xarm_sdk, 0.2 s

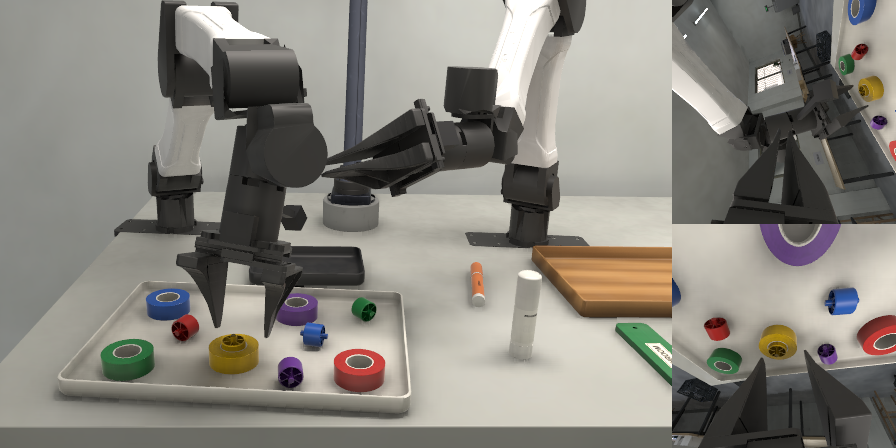R 496 -93 850, 30 -14 -94, 9 99 -11, 50. L 386 -12 991, 62 -79 4, 42 29 -86, 10. Camera 1082 33 1152, -95 -5 -31, -6 100 2
right.set_servo_cartesian([496.2, -92.6, 850.1, -173.2, 18.1, 176.7])
right.set_gripper_position(571)
left.set_servo_cartesian([386.0, -12.2, 990.9, -87.3, 30.8, -140.4])
left.set_gripper_position(117)

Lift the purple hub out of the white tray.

right.set_servo_cartesian([509.0, -75.9, 877.2, -176.3, 21.2, 180.8])
right.set_gripper_position(435)
